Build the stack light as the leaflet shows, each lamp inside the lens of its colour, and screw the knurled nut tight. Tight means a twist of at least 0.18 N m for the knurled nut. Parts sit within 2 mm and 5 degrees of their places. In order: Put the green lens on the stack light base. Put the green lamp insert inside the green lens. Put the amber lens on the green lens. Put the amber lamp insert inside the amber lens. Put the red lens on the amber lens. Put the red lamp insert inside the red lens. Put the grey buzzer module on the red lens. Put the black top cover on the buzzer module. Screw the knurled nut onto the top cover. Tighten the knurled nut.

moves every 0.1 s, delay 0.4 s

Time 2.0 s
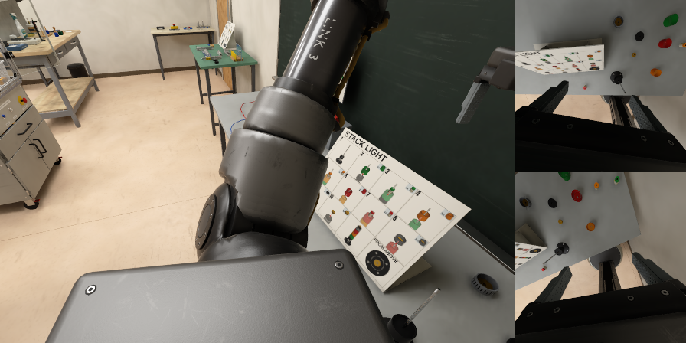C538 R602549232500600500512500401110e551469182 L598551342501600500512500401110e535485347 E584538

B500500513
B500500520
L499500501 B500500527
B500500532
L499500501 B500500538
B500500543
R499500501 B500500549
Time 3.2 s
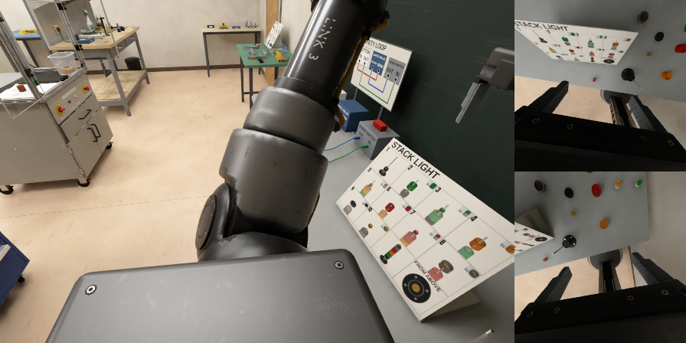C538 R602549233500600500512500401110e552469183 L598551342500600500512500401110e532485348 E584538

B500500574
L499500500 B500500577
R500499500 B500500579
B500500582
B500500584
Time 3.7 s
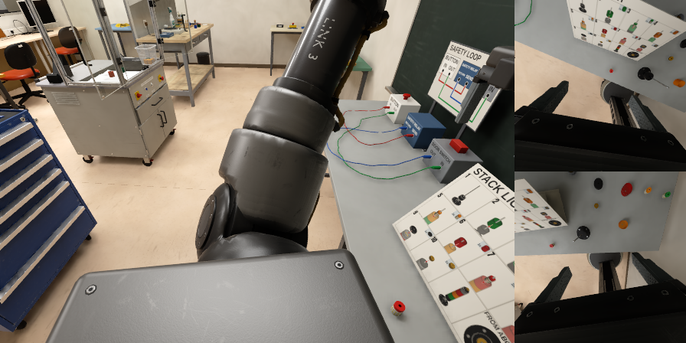C538 R602549233500600500512500401110e552469184 L597551342500600500512500401110e531485348 E584538

B500500584
R499500500 B500500585
B500500584
B500500583
B500500584
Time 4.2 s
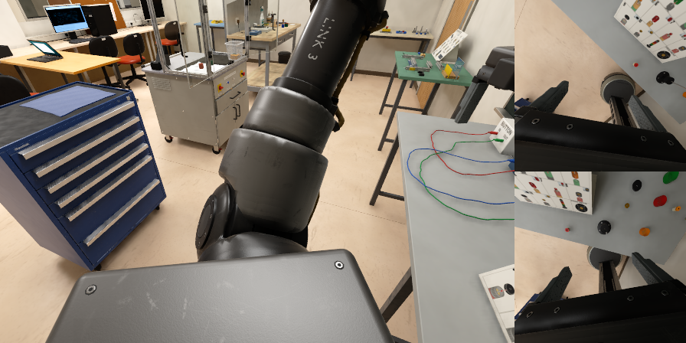C538 R602549233500600500512500401110e552469184 L597552342500600500512500401110e530485349 E584538

B500500582
B500500579
B500500577
B500500574
B500500571
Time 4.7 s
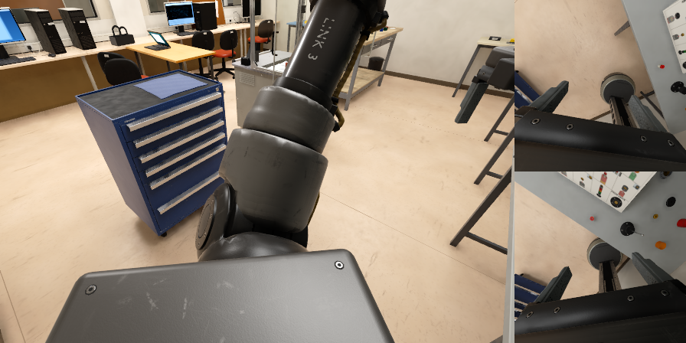C538 R602549233500600500512500401110e552469184 L597551342500600500512500401110e531485349 E584538

B500500566
B500500563
R500500499 B500500557
B500500553
R500500498 B500500547
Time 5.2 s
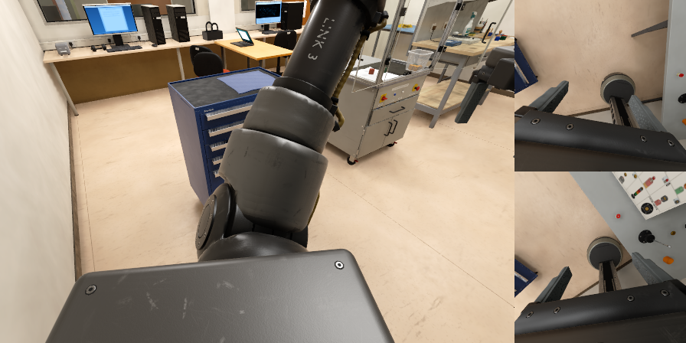C538 R602549233500600500512500401110e552469183 L597551342501600500512500401110e532485348 E584538

L501499498 B500500542
B500500536
B500500530
B500500523
B500500518
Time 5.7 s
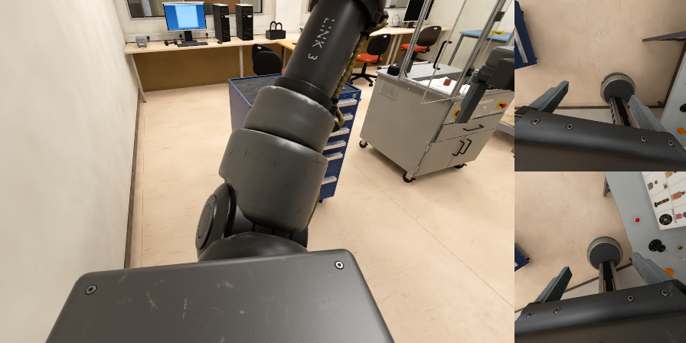C538 R602549233500600500512500401110e552469183 L597551342501600500512500401110e533485348 E584538

R500500498 L501500499 B500500511
hold
B505500501
B514500500
B525500500
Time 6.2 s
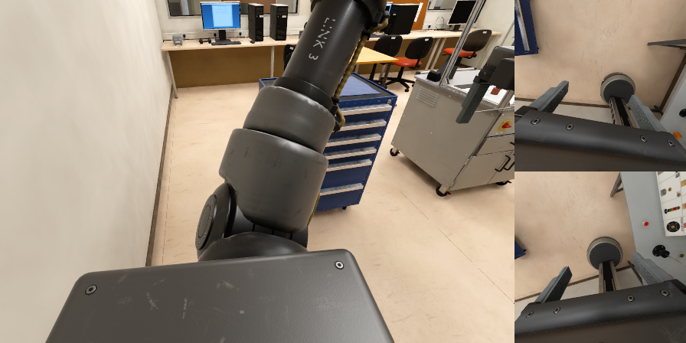C538 R602549233500600500512500401110e551469182 L598551342501600500512500401110e535485347 E584538

B536500500
B545500500
L504502500 B553500500
B558500500
B563500500
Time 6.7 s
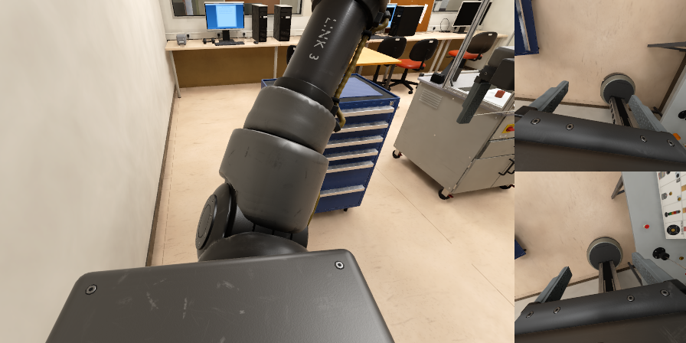C538 R603548232501600500512500401110e555469182 L598551342501600500512500401110e539485347 E584538

B566500500
B566500500
B566500500
B562500501
B558500501
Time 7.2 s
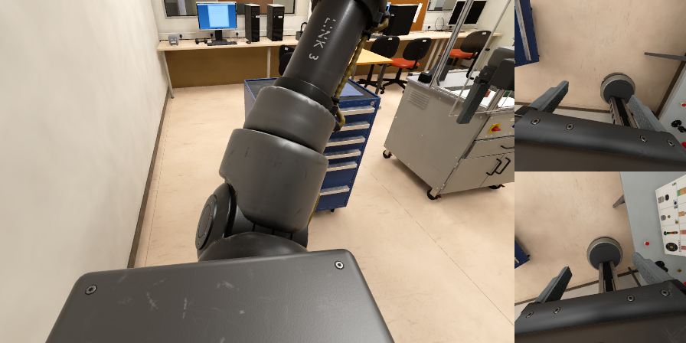C538 R603549232500600500512500401110e555469182 L598551342501600500512500401110e539485347 E584538

B551500500
B542500500
B534500500
B523500500
B513500500
